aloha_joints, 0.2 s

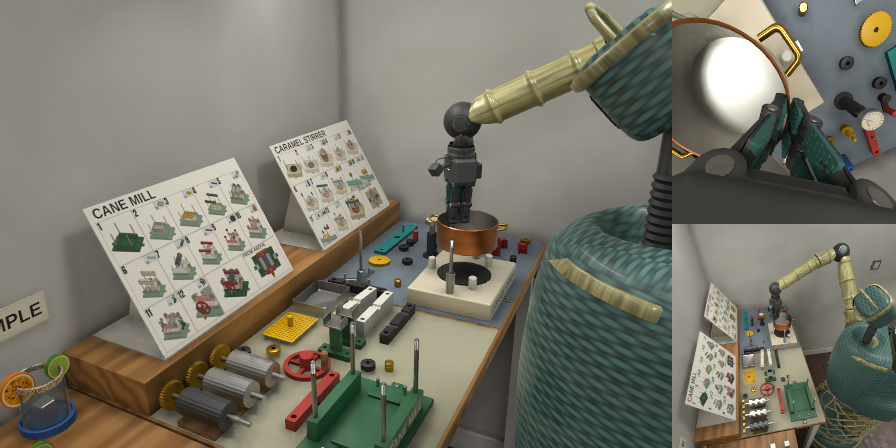R joints 156 34 26 114 -45 -64 153, 646 -245 173, 0 0 -100, 91 -42 0, 7. Torso joints 510. Base. Camera -284 712 632, 79 -51 -34, -55 -83 -3
[2.718, 0.591, 0.448, 1.985, -0.788, -1.109, 2.668, 0.06, 0.510, 0.000, 0.000, 0.000]

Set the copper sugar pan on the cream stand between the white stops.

[2.688, 0.580, 0.424, 2.002, -0.805, -1.060, 2.720, 0.00, 0.511, 0.000, 0.000, 0.000]
